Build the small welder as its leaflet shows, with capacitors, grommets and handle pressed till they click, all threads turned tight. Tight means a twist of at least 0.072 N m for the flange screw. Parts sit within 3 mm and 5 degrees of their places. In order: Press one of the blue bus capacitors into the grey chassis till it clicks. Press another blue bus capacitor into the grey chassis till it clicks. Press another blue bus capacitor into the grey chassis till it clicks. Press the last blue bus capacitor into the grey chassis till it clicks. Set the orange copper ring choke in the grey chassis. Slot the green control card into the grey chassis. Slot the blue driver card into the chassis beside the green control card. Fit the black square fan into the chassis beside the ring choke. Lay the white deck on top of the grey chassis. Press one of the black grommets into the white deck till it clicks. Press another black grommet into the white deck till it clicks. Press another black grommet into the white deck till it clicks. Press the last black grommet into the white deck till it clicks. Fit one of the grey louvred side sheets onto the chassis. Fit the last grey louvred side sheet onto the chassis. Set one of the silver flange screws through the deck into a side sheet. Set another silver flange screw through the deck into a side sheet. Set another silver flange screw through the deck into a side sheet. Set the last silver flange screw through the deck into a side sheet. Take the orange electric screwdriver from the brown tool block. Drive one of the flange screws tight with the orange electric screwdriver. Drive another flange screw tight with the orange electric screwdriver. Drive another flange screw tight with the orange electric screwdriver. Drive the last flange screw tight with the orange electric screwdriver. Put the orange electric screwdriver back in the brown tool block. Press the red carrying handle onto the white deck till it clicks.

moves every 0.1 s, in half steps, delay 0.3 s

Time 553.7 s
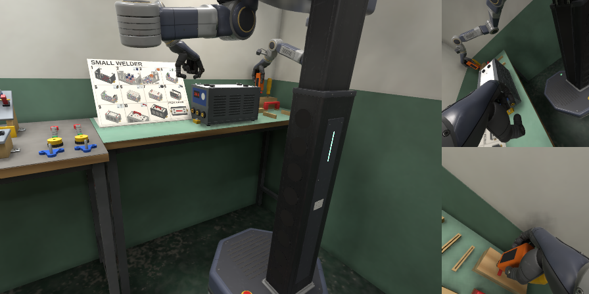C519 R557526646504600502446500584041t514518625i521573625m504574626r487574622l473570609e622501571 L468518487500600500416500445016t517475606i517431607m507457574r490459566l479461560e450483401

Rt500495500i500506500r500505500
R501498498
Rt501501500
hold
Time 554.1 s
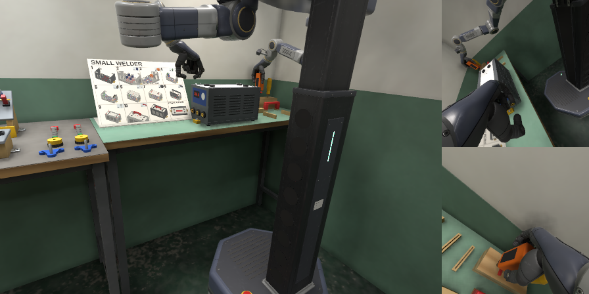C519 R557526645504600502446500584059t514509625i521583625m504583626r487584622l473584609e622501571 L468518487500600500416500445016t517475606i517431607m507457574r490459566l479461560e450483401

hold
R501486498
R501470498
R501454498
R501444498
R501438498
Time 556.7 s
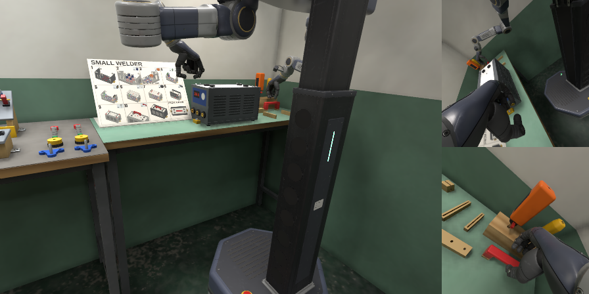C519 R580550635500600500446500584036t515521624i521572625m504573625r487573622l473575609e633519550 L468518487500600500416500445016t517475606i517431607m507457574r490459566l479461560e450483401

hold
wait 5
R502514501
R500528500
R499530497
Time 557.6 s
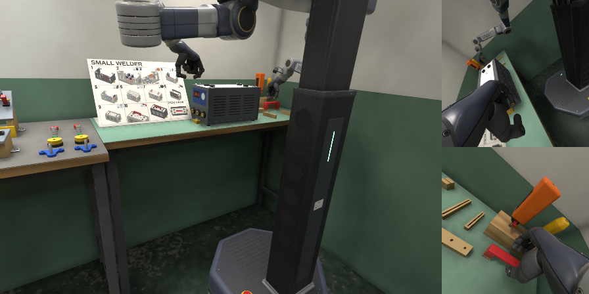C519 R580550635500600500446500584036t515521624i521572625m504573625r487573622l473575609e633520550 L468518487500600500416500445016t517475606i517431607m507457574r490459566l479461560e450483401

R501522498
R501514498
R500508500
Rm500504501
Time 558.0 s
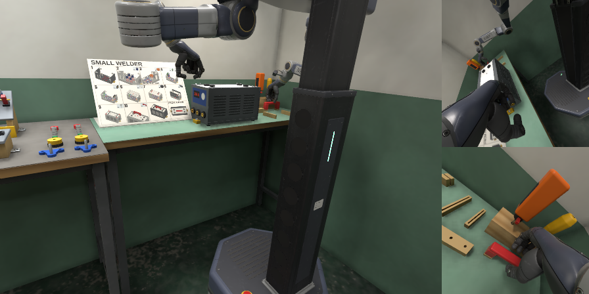C519 R580555635500600500446500584035t515521624i521572625m504570625r487573622l473575609e632522548 L468518487500600500416500445016t517475606i517431607m507457574r490459566l479461560e450483401

Rt500503500i500496500m500498501r500496500l500496500
Rt500504500i500495500m500497501r500495500l500495500
Rt500505500i500495500m500496500r500495500
Rt500504500i500495500m500495500r500495500l500495500
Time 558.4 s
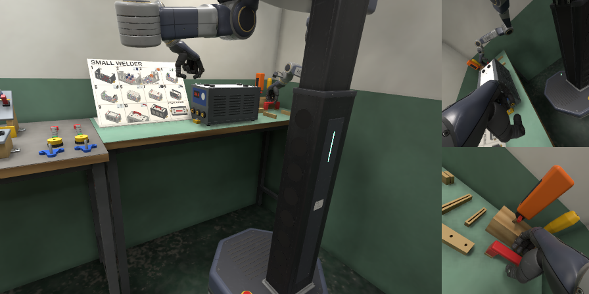C519 R580556635500600501446499584034t515522624i521572625m504569625r487572622l473574609e632522548 L468518487500600500416500445016t517475606i517431607m507457574r490459566l479461560e450483401

Rt500504500i500495500m500495500r500495500l499495500
Rt500504500i500495500m500495500r500495500
Rt500504500i500495500m500499500r500495500l500495500
Rt500499500i500495500r500495500l500495500
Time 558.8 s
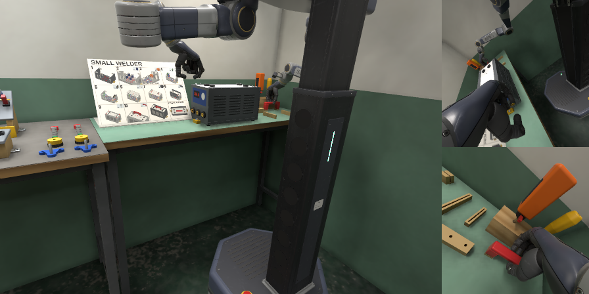C519 R580557635500600500446500584022t515527624i521565625m504563625r487566622l473568609e632522548 L467518487500600500416500445016t517475606i517431607m507457574r490459566l479461560e450483401

Rt500502500i500499500m500498500r500493500l500493500
Rt501512497i499495498m500495498r500498499
Rt502524492i499491496m500493497r501497499
Rt503530489i499488495m500493497r501496499
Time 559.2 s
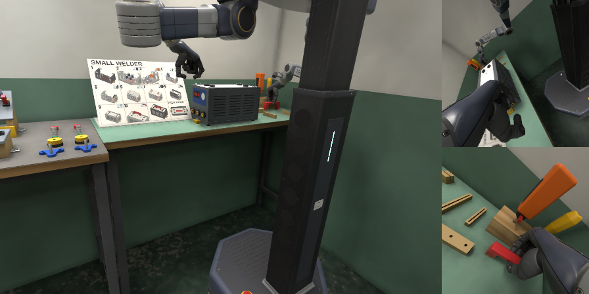C519 R580557635500600500446500584020t515526625i521561626m504561626r487560622l472560609e632522548 L467518487500600500416500445016t517475606i517431607m507457574r490459566l479461560e450483401

Rr501497499l500499500
Rt502527490i500486495m501491496r500495498
R501496498l500499500
R501484498
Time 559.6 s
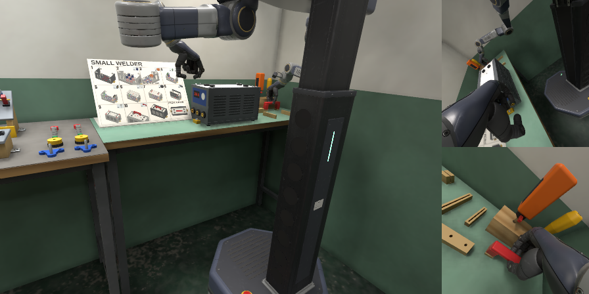C519 R580557635500600500446500584017t516530624i521561625m504561625r487561622l472558609e632522548 L468518487500600500416500445016t517475606i517431607m507457574r490459566l479461560e450483401

R501464498
R501436498e514474519
R501414498e518462526
R503404499e514458529
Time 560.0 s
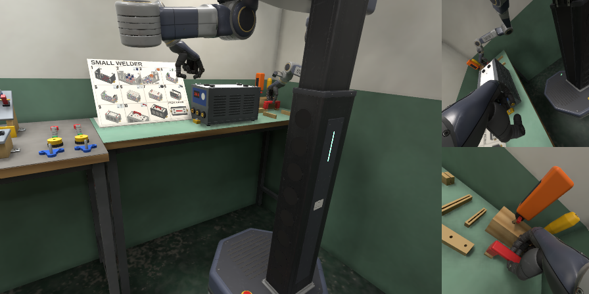C519 R580551635500600500446500584017t516530624i522561625m504561625r487560622l472557609e632521549 L468518487500600500416500445016t517475606i517431607m507457574r490459566l479461560e450483401

R499398497e511454532
R496396494e510450534
R490398487e506450533
R476408473e502456529
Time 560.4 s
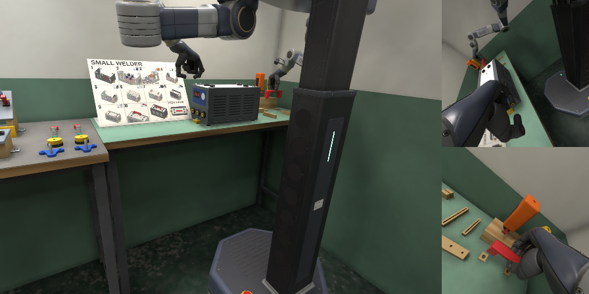C519 R580533635500600500446500584017t517530624i522561625m504561625r487560622l472557609e636512555 L468518487500600500416500445016t517475606i517431607m507457574r490459566l479461560e450483401

R461420457e499462525
R448442441500498500500e494476519
R437462430e487488516
R433480426t500527490m500492497e481496516
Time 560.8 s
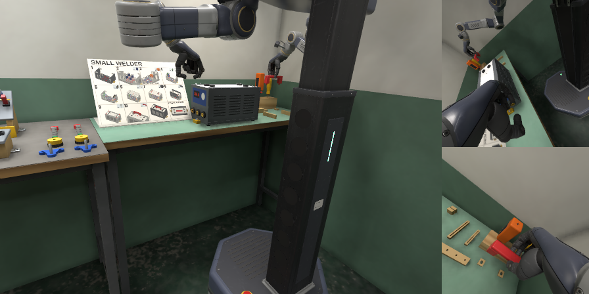C519 R575513630500600500446500584017t517530624i522561625m504561625r487560622l472557609e636502561 L468518487500600500416500445016t517475606i517431607m507457574r490459566l479461560e450483401

R431494425e478500517
R431500423498498499500e473500519
R431498423e467496523
R431498423e459494527
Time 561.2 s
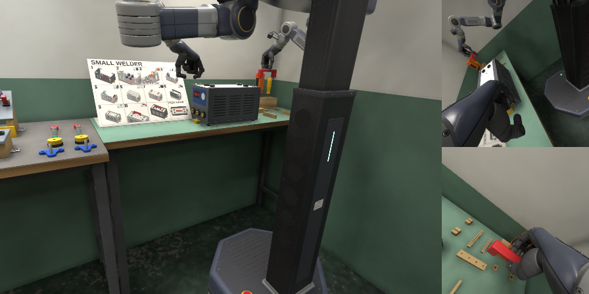C519 R560508614500600500445500584017t516530624i522561625m504561625r487560622l472557609e633501565 L468518487500600500416500445016t517475606i517431607m507457574r490459566l479461560e450483401

R431500423e453492531
R431498423500498500500e446488532
R431498423e437486533
R431498423498498499500e438470536
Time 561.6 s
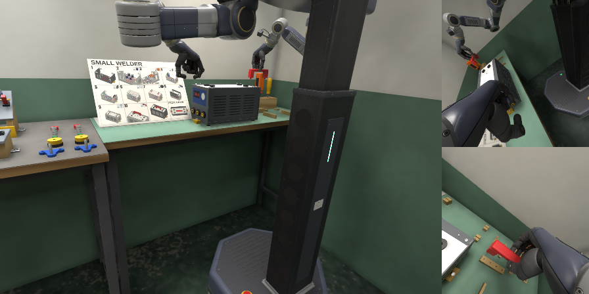C519 R544508597500600500445500583017t516530624i522561625m504561625r487560622l472557609e624500571 L468518487500600500416500445016t517475606i517431607m507457574r490459566l479461560e450483401

R431498423t499526490e436450537
R431500423e430436535
R431500423499498502500e424430528
R431498423e418430521
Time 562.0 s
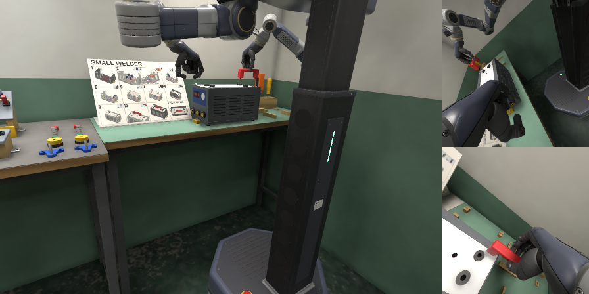C519 R529508580501600500443501582017t516530624i522561625m504561625r487560622l472557609e610492579 L467518487500600500416500445016t517475606i517431607m507457574r490459566l479461560e450483401

R433498424e411432512
R433498424498500499500e400442501
R437502430498498499500e407446491
R460514454e445470493
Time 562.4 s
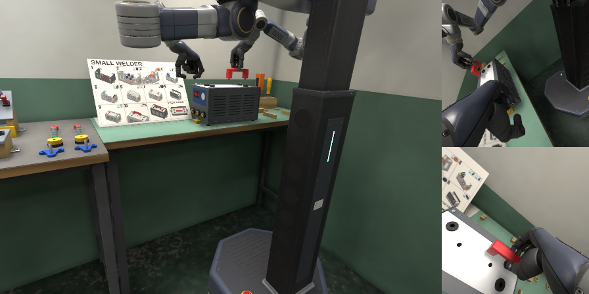C519 R513508563500600500443501582017t516530624i522561625m504561625r487560622l472557609e592477583 L467518487500600500416500445016t517475606i517431607m507457574r490459566l479461560e450483401

R486526481e482498497
R501526496
R506516500
R504506501
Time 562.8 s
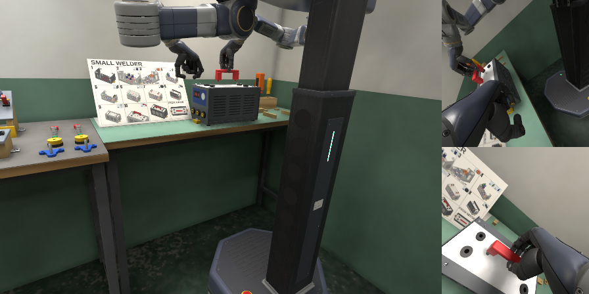C519 R503512553501600499442502581017t516530624i522561625m504561625r487560622l472557609e578470582 L467519487500600500416500445016t517475606i517431607m507457574r490459566l479461560e450483401

R502504501
hold
hold
hold
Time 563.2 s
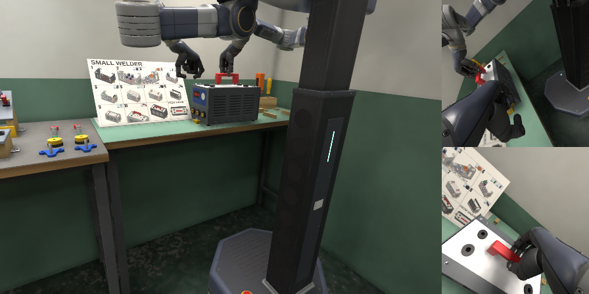C519 R503514553501600499442502581017t516530624i522561625m504561625r487560622l472557609e578471582 L467518487500600500416500445016t517475606i517431607m507457574r490459566l479461560e450483401

Rt498526490r501496499
hold
hold
hold
hold
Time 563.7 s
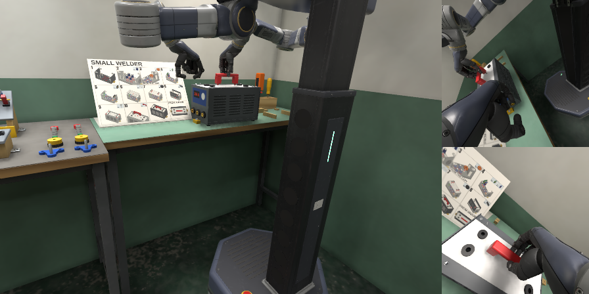C519 R503514553501600499442502581017t515530624i522561625m504561625r487560622l472557609e579472582 L467518487500600500416500445016t517475606i517431607m507457574r490459566l479461560e450483401

hold
R505500498
hold
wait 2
R502498501
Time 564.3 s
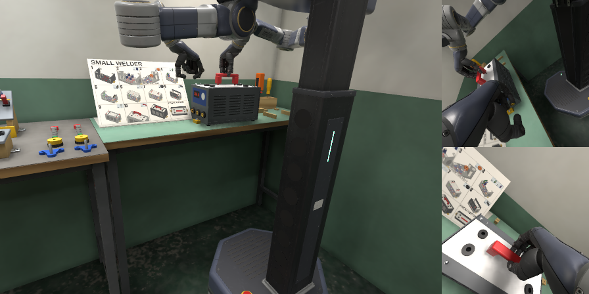C519 R503514553501600499442502581017t515530624i522561625m504561626r487560622l472557609e579472582 L467518487500600500416500445016t517475606i517431607m507457574r490459566l479461560e450483401

R500500500501500498500r501494498
R500504500
R503506499
R504506500
R504506500
R503506499
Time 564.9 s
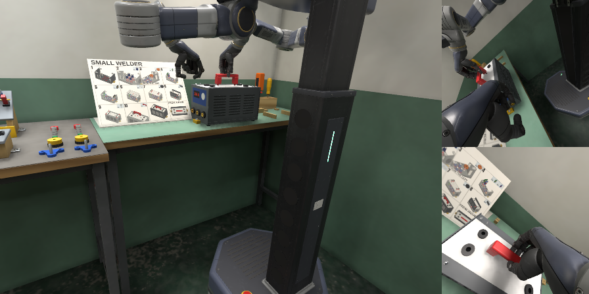C519 R503515553502600499442502581017t515530624i522561625m504561626r488560622l472557609e578472582 L467518487500600500416500445016t517475606i517431607m507457574r490459566l479461560e450483401

R503508499
R503508499
R504508500
R506512500
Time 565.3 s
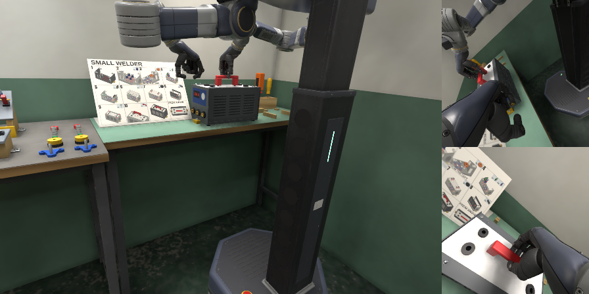C519 R503516553502600499442502581017t515530624i522561625m504561625r488560622l472557609e578473582 L467518487500600500416500445016t517475606i517431607m507457574r490459566l479461560e450483401

R506514502
R506514502499500497500
hold
hold
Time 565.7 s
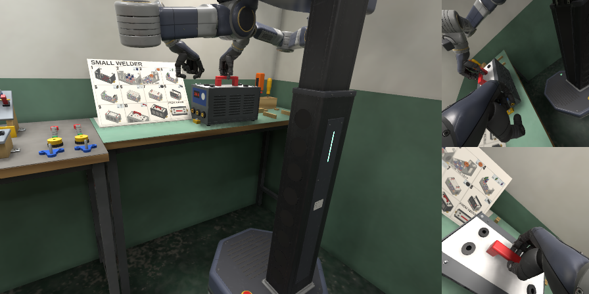C519 R503517553501600499442501581016t515530624i522561625m504561625r488560622l472557609e579474582 L467518487500600500416500445016t517475606i517431607m507457574r490459566l479461560e450483401

R506518500t501536483i498481492m501489495r500494497
R506522500t502539482i498479492m501488495r500493497
R508526501t505540481i499479491r500495498
R508528501
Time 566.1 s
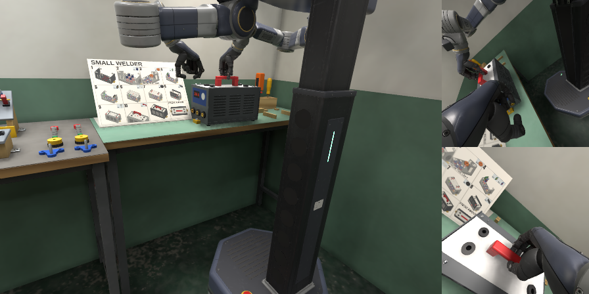C519 R503517553502600499442502581016t515530624i521561625m504560625r488560622l472557609e579474582 L467518487500600500416500445016t517475606i517431607m507457574r490459566l479461560e450483401

hold
hold
hold
R503514497r501496499
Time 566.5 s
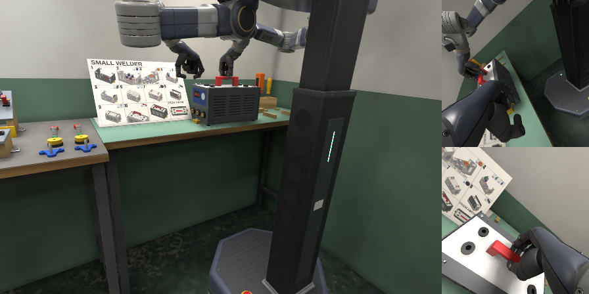C519 R503518554501600500442501581016t517530624i524560625m505560625r487559621l472557609e579474582 L468518487500600500416500445016t517475606i517431607m507457574r490459566l479461560e450483401

R501504496t502531487i497485494m500492497r501497499
R501504496t500511497i498495498m500497499r500499500e499494502
Rt500499500i500501500m500501500r499500500l500501500
Rt500498500i501502500m500502500r499502500l500503500
Rt500497500i501503500m500503500r500503500l500504500
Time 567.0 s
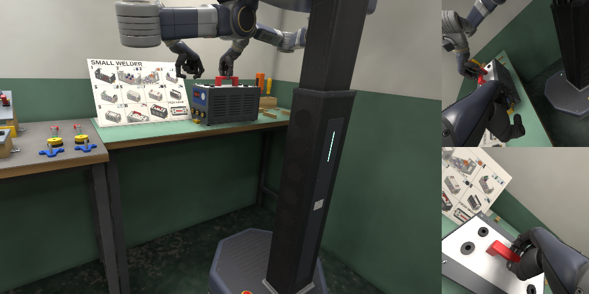C519 R503517554502600499442502581017t517529624i523560625m505560625r488560621l472557609e578473582 L467518487500600500416500445016t517475606i517431607m507457574r490459566l479461560e450483402

Rt500497500i501504500m500504500r500505500l500505500
Rt500494500i499509500m500509500r500510500l501511500
Rt499496500i498508500m499508500l500510500
Ri498505500l500510500
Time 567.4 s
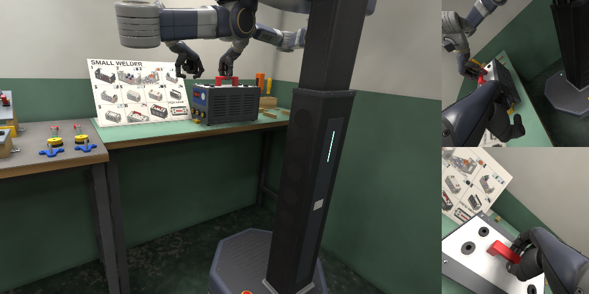C519 R503518553502600499442503581022t516526624i524563625m505563625r487562621l472561609e578473582 L467518487500600500416500445016t517475606i517431607m507457574r490459566l479461560e450483401

Ri498501500
Rt499500500
hold
Rr501500500
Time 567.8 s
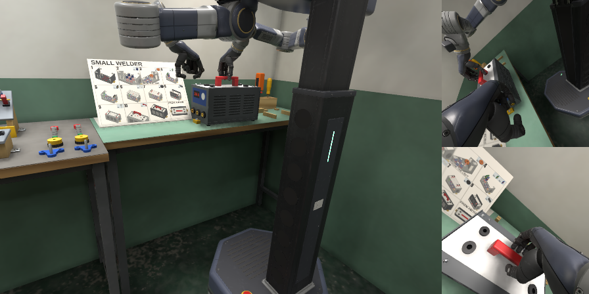C519 R503518553502600499442502581035t516522624i522571625m504571625r487571621l473572609e578473582 L467518487500600500416500445016t517475606i517431607m507457574r490459566l479461560e450483401

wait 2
R506474500
R516450502
R544442509
R571442515e574458508
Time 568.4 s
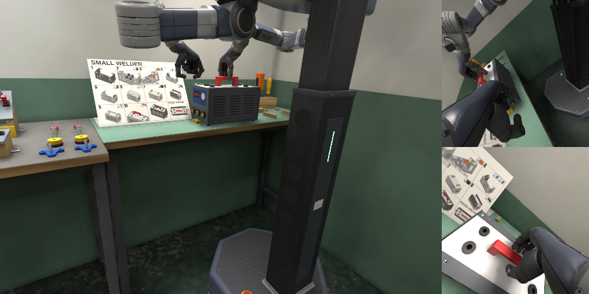C519 R504514554502600499442502581035t515522624i521571625m504572625r488572621l473574609e578472582 L467518487500600500416500445016t517475606i517431607m507457574r490459566l479461560e450483401

R587444519e597448504
R589446520e605450495
R578454516e600458488
R564462512e582472483
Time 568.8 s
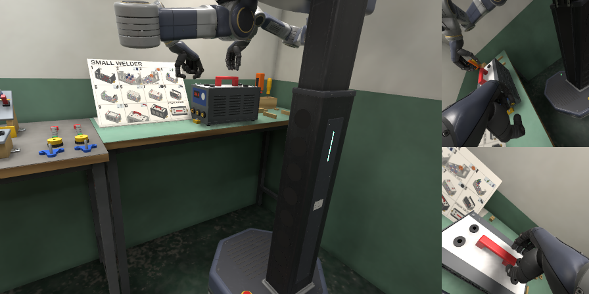C519 R517503557502600499442502581035t515522624i521571625m504572625r488572621l473574609e593464583 L467518487500600500416500445016t517475606i517431607m507457574r490459566l479461560e450483401

R544474509
R525486503
R510494502
hold
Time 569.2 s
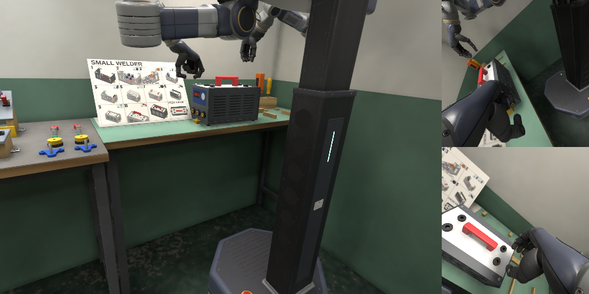C519 R531495560502600499442502581035t515522624i521571625m504572625r488572621l473574609e611458580 L468518487500600500416500445016t517475606i517431607m507457574r490459566l479461560e450483401

hold
hold
hold
hold
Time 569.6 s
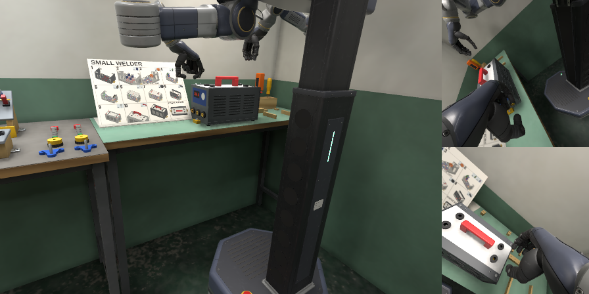C519 R532494560502600499442502581035t515522624i521571625m504572625r488572621l473574609e612458580 L467518487500600500416500445016t517475606i517431607m507457574r490459566l479461560e450483401

hold
hold
hold
hold
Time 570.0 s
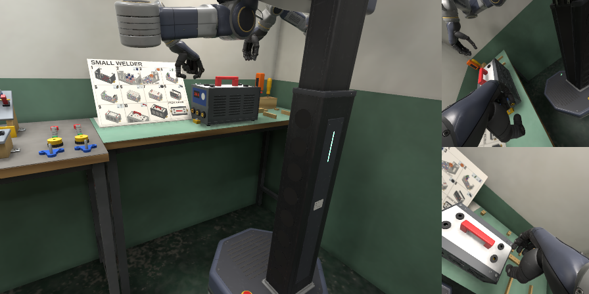C519 R532494560502600499442502581035t515522624i521571625m504572625r488572621l473574609e612458580 L467518487500600500416500445016t517475606i517431607m507457574r490459566l479461560e450483401

hold
hold
hold
hold
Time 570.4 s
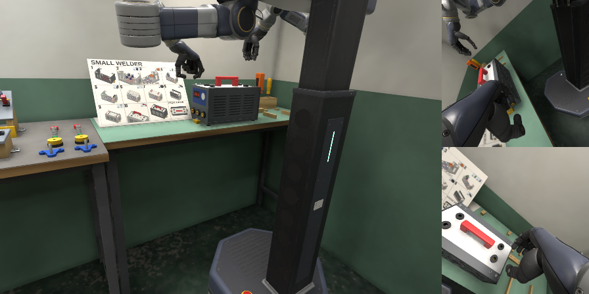C519 R532494560502600499442502581035t515522624i521571625m504572625r488572621l473574609e612458580 L467518487500600500416500445016t517475606i517431607m507457574r490459566l479461560e450483401

done
